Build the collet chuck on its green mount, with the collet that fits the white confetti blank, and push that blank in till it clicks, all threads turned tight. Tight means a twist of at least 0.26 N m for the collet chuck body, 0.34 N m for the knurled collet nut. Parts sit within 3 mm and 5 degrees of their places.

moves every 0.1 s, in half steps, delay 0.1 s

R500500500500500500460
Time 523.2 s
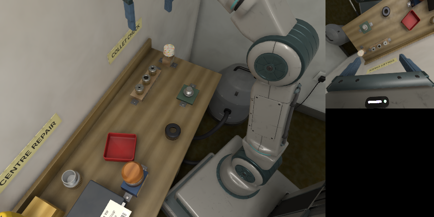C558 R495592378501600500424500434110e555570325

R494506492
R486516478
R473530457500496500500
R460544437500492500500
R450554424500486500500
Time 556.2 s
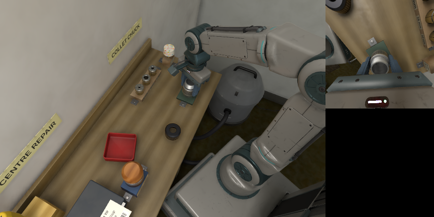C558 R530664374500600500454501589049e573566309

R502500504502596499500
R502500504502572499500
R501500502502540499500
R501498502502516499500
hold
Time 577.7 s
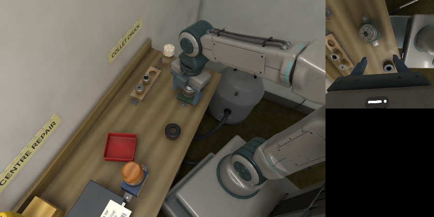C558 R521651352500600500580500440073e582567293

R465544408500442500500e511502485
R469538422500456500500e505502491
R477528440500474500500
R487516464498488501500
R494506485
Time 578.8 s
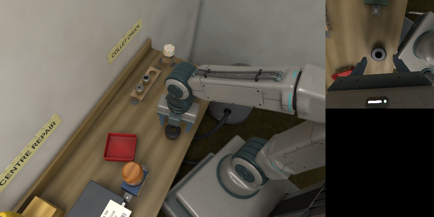C558 R514661334500600500595500470073e582567293

R496548502
R498542501
R500532500
R500516500
R500506500
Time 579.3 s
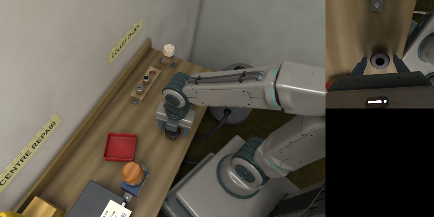C558 R514671334500600500595500470073e578566297

hold
hold
R500500500500500500460
R500500500500500500460
R500500500500500500460
R500500500500500500490
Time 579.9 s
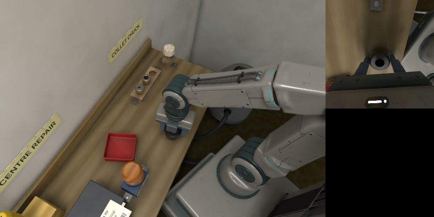C558 R513672334500600500595500470052e578566297

R501488502500500500490
R502470504500500500490
R507448517500494500500
R517430539500486500500
R526422565500476500500
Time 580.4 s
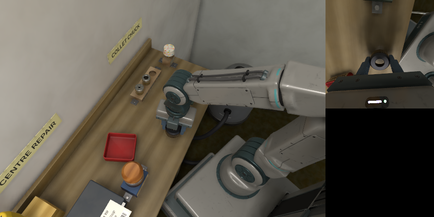C558 R514665337500600500596500473052e582567294

R533424582500464500500
R539434592502456499500
R541440596502452499500
R541446596501452497500
R538452595499454498500
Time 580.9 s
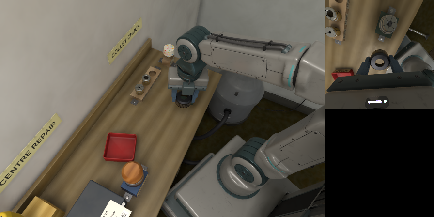C558 R523647358500600500600500507052e582567297

R534462584500462500500
R528472564500476500500
R517482539502488499500
R507492517
hold
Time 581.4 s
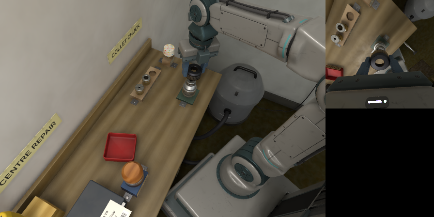C558 R530640375500600500595500530052e578566303

hold
hold
R498514501
R496530502
R498548501
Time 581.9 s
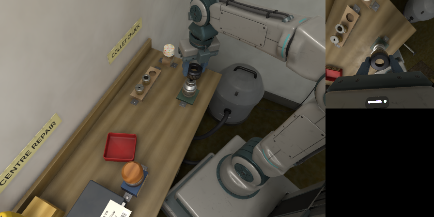C558 R530643375501600500595500530052e578566303

R500554500
R500546500
R498534501
R500524500
R500518500
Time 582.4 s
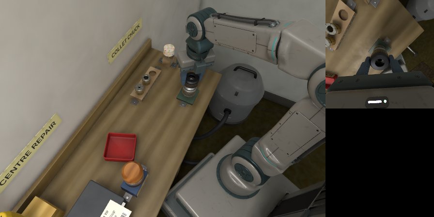C558 R530653375501600500595500530052e576566306

R500510500
hold
hold
R500504500500516500500
R500500500500536500500
R500500500500570500500
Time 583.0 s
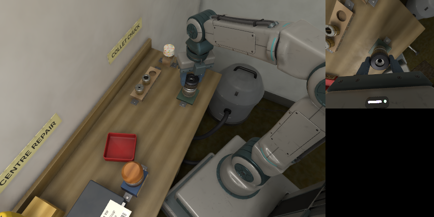C558 R530654375500600500598500519052e576566306

R500500500500598500500
R500500500500612500500
R500500500500616500500
R500500500500616500500
R500500500500616500500
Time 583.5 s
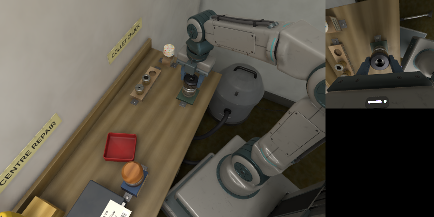C558 R530654375500600500573500432052e575566305

R498500501501616502500
R498500501501618502500
R498500501501618502500
R499500503501616502500
R499500503501616502500
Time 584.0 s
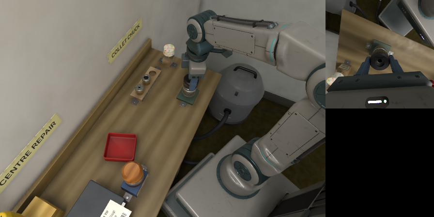C558 R530654374501600500481500402052e575566305

R499500503501616502500
R499500503501618502500
R499500503501618502500
R499500503501616502500
R500500504501616502500
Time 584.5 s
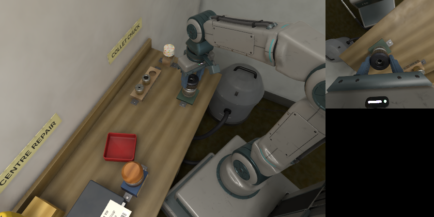C558 R530654374500600500406500465052e574566305

R500500504501616502500
R500500504501618502500
R500500504503618501500
R500500504503616501500
R502500504503616501500
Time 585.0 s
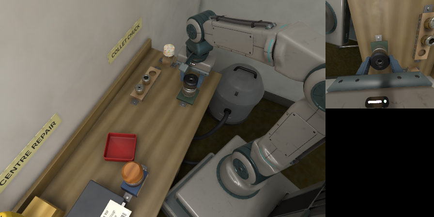C558 R530654374500600499421501562052e574566305

R502500504503616501500
R502500504503618501500
R502500504502614499500
R502500504502596499500
R503500503502574499500
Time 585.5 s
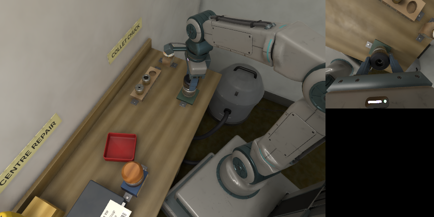C558 R530654375500600500507500600052e573566304

R503500503502542499500
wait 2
R503500501502500499500
hold
R503500501502498499515
R503500501502484499500
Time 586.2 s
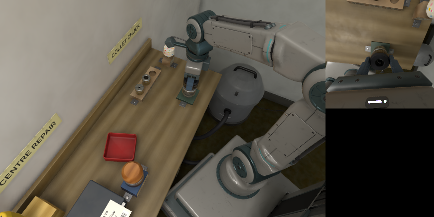C558 R530654375500600500525500597052e573566304

R503500501502464499500
R501500502500430500500
R501500502500402500500
R500500500500386500500
R500500500502382499500
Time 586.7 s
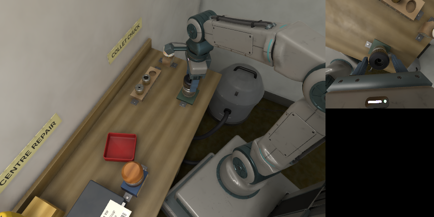C558 R530654375500600500472500596067e574566304

R500500500502382499500
R500500500500382500500
R500500500500382500500
R500500500500382500500
R500500500500382500500
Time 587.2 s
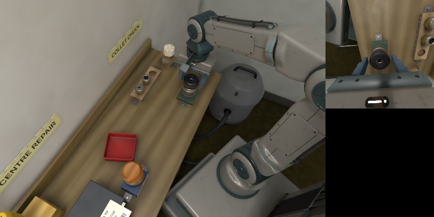C558 R530654375500600500403500525067e575566304

R500500500500382500500
R500500500502384499500
R500500500502384499500
R500500500502382499500
R500500500499382498500
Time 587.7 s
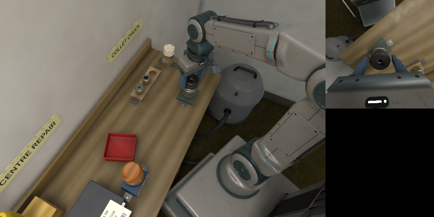C558 R530654375499600500429500430067e575566305

R500500500499382498500
R500500500500382500500
R500500500500382500500
R500500500502382499500
R500500500502382499500
